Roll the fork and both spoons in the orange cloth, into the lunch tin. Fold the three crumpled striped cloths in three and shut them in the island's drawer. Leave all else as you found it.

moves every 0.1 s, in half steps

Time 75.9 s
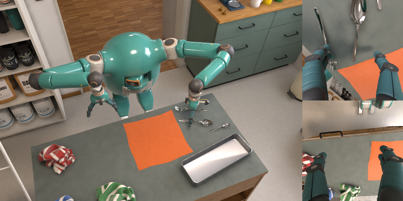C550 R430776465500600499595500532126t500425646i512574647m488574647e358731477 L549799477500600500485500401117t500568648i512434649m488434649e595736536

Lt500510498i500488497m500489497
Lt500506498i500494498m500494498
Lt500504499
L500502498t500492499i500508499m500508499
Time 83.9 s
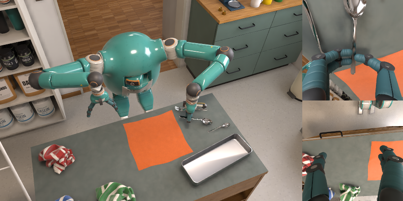C550 R430776465500600499595500532126t500425646i512574647m488574647e358731477 L546803475500600500484500401003t500512629i512492630m488492629e593738532

L473474479500490500500
L469482477500488500500
L464490474500486500500
L461498469500486500500
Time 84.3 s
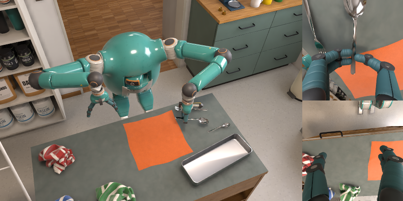C550 R430776465500600499595500532126t500425646i512574647m488574647e358731477 L539799470500600500493500400003t500512629i512492630m488492629e589737526

L457500466500488500500
L452500462498488498500
L450500461498486498500e457494455
L447500457500486500500
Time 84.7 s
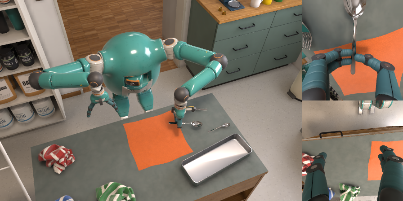C550 R430776465500600499595500532126t500425646i512574647m488574647e358731477 L529799462500600500503500400003t500512629i512492630m488492629e581737515

L447500455500488500500
L444498454498488500500
L445500456498486500500
L445500456500486500500
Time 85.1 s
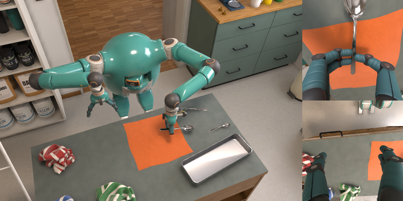C550 R430776465500600499595500532126t500425646i512574647m488574647e358732477 L517799452500600500513500401003t500512629i512492630m488492629e570737505

L447500455500486500500
L449500459498488498500
L452498460498488498500
L456498462500486500500t500497498i500502499m500501501
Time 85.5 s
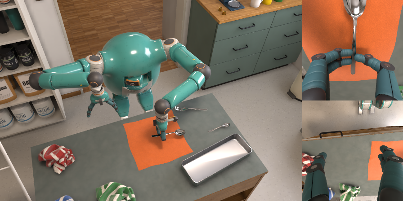C550 R430776465500600499595500532126t500425646i512574647m488574647e358732477 L506799442500600500523500403003t500512629i512492630m488492629e557738497

L461500465500486500500
L464502470498488500500
L468508474498492500500
L473516475498494500500
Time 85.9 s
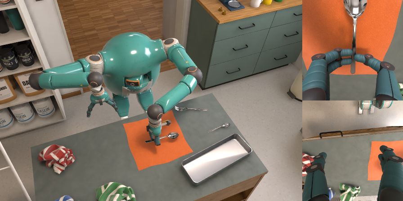C550 R430776465500600499595500532126t500425646i512574647m488574647e358732477 L498800436500600500532500405003t500512629i512492630m488492630e546740493

L482524483
L490528490500498500500
L495528497
L498526500
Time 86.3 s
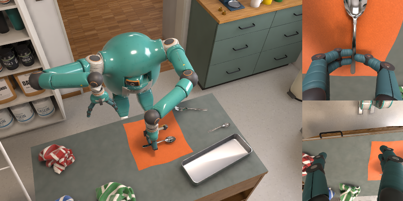C550 R430776465500600499595500532126t500425646i512574647m488574647e358732477 L495805433500600500533500406003t500512629i512492630m488492630e542744491

L500526500
L500524500
L500514500
L500506500
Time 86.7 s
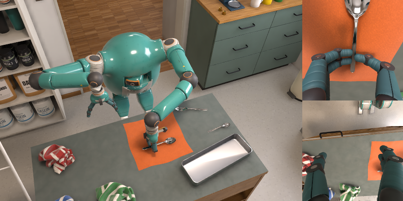C550 R430776465500600499595500532126t500425646i512574647m488574647e358732477 L495810433500600500533500406004t500512629i512492629m488491631e542746491

Li500502500m500503498
hold
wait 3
Lt500498499i500501500m500502499
Lt500499500m500501500
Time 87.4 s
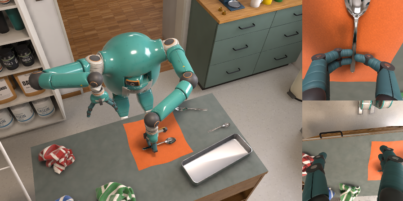C550 R430776465500600499595500532126t500425646i512574647m488574647e358732477 L495810433500600500533500406004t500512629i512492629m488491631e542746491

Lt500501500i500499500m500499500
Lt500503500i500497500m500497500
Lt500504500i500496500m500495500
Lt500506500i500494500m500492500
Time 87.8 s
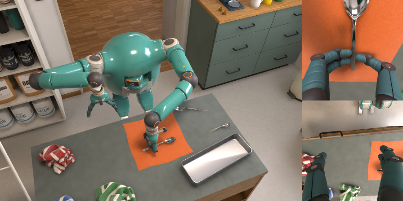C550 R430776465500600499595500532126t500425646i512574647m488574647e358732477 L495810433500600500533500406008t500515630i512490629m488489631e542746491

Lt500507500i500491501m500491500
Lt500505500i500492501
hold
Lm500498499
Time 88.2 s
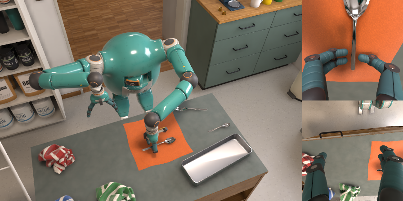C550 R430776465500600499595500532126t500425646i512574647m488574647e358732477 L495810433500600500533500406023t500521630i512481630m488481631e542746491

hold
Li500499500
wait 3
L502484500
L502466502
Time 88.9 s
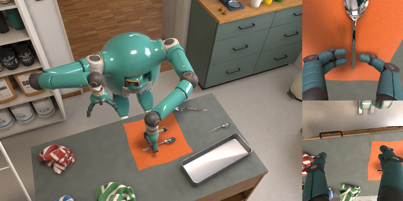C550 R430776465500600499595500532126t500425646i512574647m488574647e358732477 L495808433500600500533500406024t500521630i512480631m488480630e542745491

L505460503500502498500
L510466508
L529470525500504500500
L549470543500508500500
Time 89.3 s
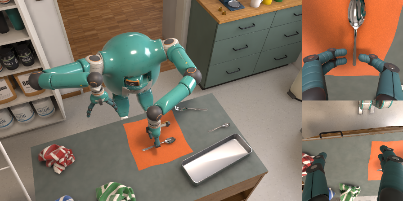C550 R430776465500600499595500532126t500425646i512574647m488574647e358732477 L500801437500600499531499405024t500521630i512480631m488480630e547741493

L567472560500508500500e587470540
L574478569502508502500e591472548
L574486569502508502500
L571496564502508500500
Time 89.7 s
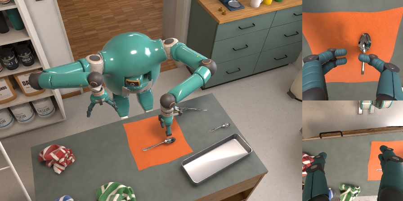C550 R430776465500600499595500532126t500425646i512574647m488574647e358732477 L515796451500600499525499403024t500521630i512480631m488480630e566735503

L571500562502508500500
L571500564502508500500
L574500565502508500500
L574500565502508500500
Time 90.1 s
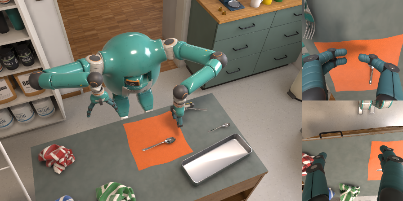C550 R430776465500600499595500532126t500425646i512574647m488574647e358732477 L531796465500600499519499402024t500521630i512480631m488480630e582735517

L576498567502508500500
L576500567502510500500
L574500565502510502500e547496587
L571500562502508502500e539494586
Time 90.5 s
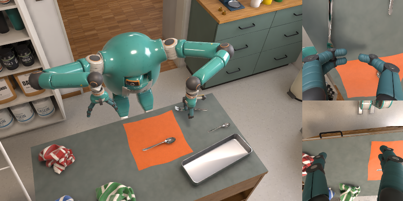C550 R430776465500600499595500532126t500425646i512574647m488574647e358731477 L548796480500600500512500401024t500521630i512480631m488480630e594735536

L564500559500508500500e530496582
L559502554500508500500
L554500547502508500500
L546500540502508500500
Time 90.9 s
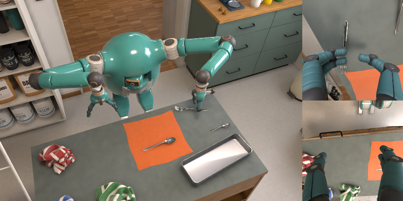C550 R430776465500600499595500532126t500425646i512574647m488574647e358732477 L560796491500600500506500400024t500521630i512480631m488480630e600734553

L537504532500508500500
L527508525500506500500
L520520521
L515530515
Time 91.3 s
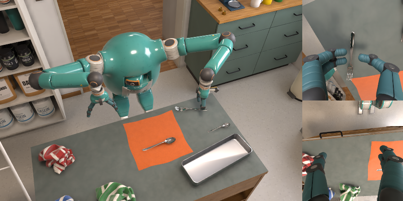C550 R430776465500600499595500532126t500425646i512574647m488574647e358732477 L566799497500600500502500400024t500521630i512480631m488480630e601735562

L508520509
L502506502500502500500
hold
hold
